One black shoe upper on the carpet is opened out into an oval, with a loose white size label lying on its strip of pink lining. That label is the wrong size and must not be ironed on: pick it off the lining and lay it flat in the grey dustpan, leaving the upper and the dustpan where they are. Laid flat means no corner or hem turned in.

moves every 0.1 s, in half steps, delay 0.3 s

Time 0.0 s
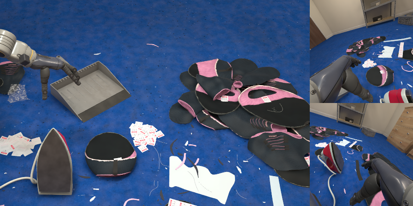C542 R388788497524593528594486468096t515488623i521606624m504606625r487607622l472604602e273747498 L443775570530592477416515448096t515512623i521394624m504394625r487393622l472396602e330741592

hold
R500504500 L500504500
R500518500e500518500 L500518500e500518500
R500536500e500536500 L500536500e500536500
R500546500e500542500 L499546502e498542499
R500546500e500540500 L500546500e498540499
R500542500e498540499 L498542499e500538500
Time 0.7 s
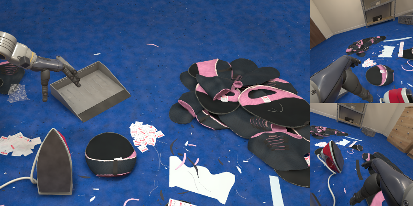C542 R388791497524593528594486468096t515488623i521606624m504606625r487607622l472604602e273748498 L443778570530592477416514448096t515512623i521394624m504394625r487393622l472396602e330742592

R499532502e498540499 L500532500e500540500
R500516500e499530502 L500516500e502532501
hold
hold
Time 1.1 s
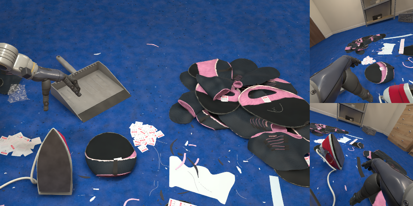C542 R388801497524593528594486468096t515488623i521606624m504606625r487607622l472604602e273757498 L443788570530592477416515448096t515512623i521394624m504394625r487393622l472396602e330752592

hold
hold
hold
Li499500500m500504500
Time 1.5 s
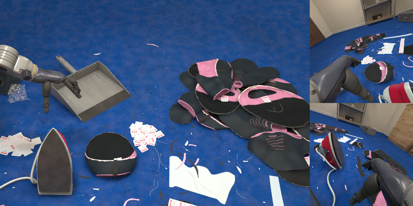C542 R388802497524593528594486467096t515488623i521606624m504606625r487607622l472604602e273761498 L443789570530592477416515448096t515512623i521394624m504394625r487393622l472396602e330756592

Li498500500m500524497r500516501l500505502
Li496500500m501551480r500543492l502529507
Li495500500m502555456r502563465l506558492
Lm502535456r503549448l507559464
Lm501513472r502524457l505535455
Lr501504479l501509465
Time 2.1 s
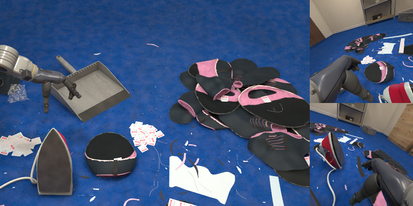C542 R388802497524593528594486468096t515488623i521606624m504606625r487607622l472604602e273761498 L443789570530592477416515448083t515512623i518395624m505432615r487423619l473413608e330755592

Lm500502495
Lt500498501i500502501r500499495l501499494
L511510500502504501500t500490501i500511501
L526526499506510502500t500489501i500512501m500500499
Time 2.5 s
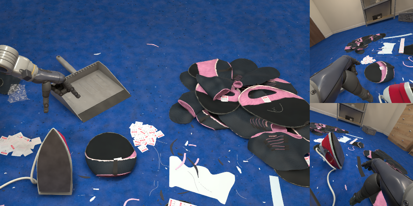C542 R388802497524593528594486468096t515488623i521606624m504606625r487607622l472604602e273761498 L443789570530592477416515448071t515512623i515396624m506456578r490461570l478462563e330755592

L544542497509516503500t500486501i500512500
L557554496512522502500i500510500
L566564495512524502500t500495499i500511500
L573570493514524503500t500498498i500511500
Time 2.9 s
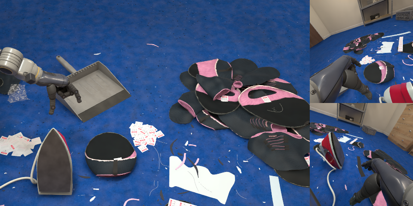C542 R388802497524593528594486468096t515488623i521606624m504606625r487607622l472604602e273761498 L447793570528594478413515453057t515504624i515408626m506457574r490460566l479461559e333757592

L575570494514526503500t500492499i500511499
L575570494514526503500t500489500i500510500
L575572494516526504500t500489500i500505500
L575572494516526504500t500489500i500504500
